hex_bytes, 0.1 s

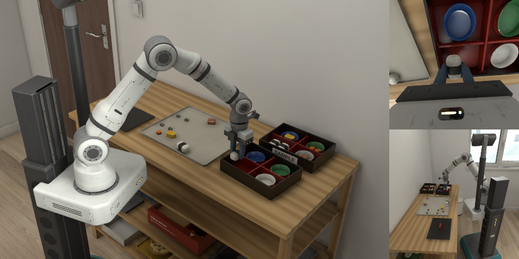R 169 991 1458, 0 100 0, 69 0 -73, 33. Base. Camera 1073, 0 52 86, 100 0 0

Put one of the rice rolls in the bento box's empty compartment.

7FD7FB87F800800800B71800800800
